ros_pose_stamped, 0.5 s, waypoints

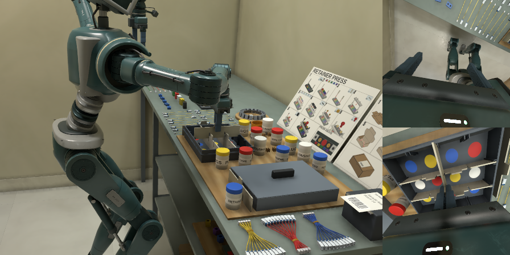R 383 -259 86, 0 0 -100, 16 99 0, 2. L 240 258 325, 0 0 -100, 0 -100 0, 110. Base. Camera -271 -1431 566, 40 85 -34, 91 -41 4
right_pose: {position: {x: 0.3830, y: -0.2588, z: 0.0865}, orientation: {x: 0.081, y: 0.997, z: 0.000, w: 0.001}}
right_gripper: {position: 0.0024}
left_pose: {position: {x: 0.2395, y: 0.2584, z: 0.3246}, orientation: {x: 1.000, y: 0.000, z: 0.000, w: 0.000}}
left_gripper: {position: 0.1100}
base: {forward: 0.0000, left: 0.0000, turn_left: 0.000}

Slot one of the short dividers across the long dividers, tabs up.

right_pose: {position: {x: 0.3829, y: -0.2589, z: 0.0510}, orientation: {x: 0.081, y: 0.997, z: 0.001, w: 0.002}}
right_gripper: {position: 0.0000}
left_pose: {position: {x: 0.2397, y: 0.2584, z: 0.3245}, orientation: {x: 1.000, y: 0.000, z: 0.000, w: 0.000}}
